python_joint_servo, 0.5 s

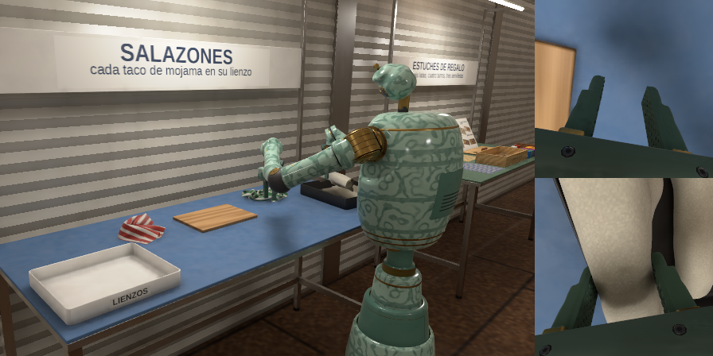R joints 55 18 -24 74 143 159 136, 556 -257 131, 0 -1 -100, -12 -99 1, 50. L joints 60 28 -50 86 107 -135 4, 519 201 114, 1 0 -100, -100 -2 -1, 38. Torso joints 403. Base. Camera -795 1474 643, 70 -67 -24, -69 -73 2
right.servo_j([0.958, 0.313, -0.414, 1.300, 2.504, 2.769, 2.371])
right.gripper.move(0.050)
left.servo_j([1.041, 0.496, -0.879, 1.502, 1.868, -2.354, 0.063])
left.gripper.move(0.038)
torso.move(0.403)
base.move(0.000, 0.000, 0.000)

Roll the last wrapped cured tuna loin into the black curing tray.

right.servo_j([0.855, 0.206, -0.273, 1.246, 2.450, 2.580, 2.408])
right.gripper.move(0.046)
left.servo_j([1.041, 0.497, -0.879, 1.504, 1.869, -2.354, 0.064])
